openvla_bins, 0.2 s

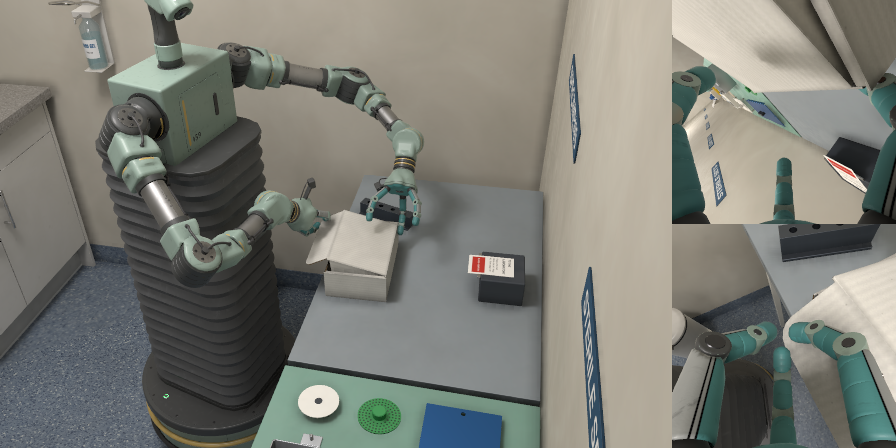R -45 -14 1914, 48 11 87, 48 80 -37, 16, tips 0 -16 147, 13 6 146, -16 7 147. L 160 -3 1848, -18 95 -26, 28 30 91, 128, tips 0 72 146, 62 -36 147, -62 -36 147. Base. Camera 1191, -4 -81 -58

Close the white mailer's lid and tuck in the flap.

129 129 128 125 128 121 30 128 128 128 128 128 128 129 128 127 128 128 128 128 128 128 229 128 128 129 128 128 128 128 128 128 128 128 128
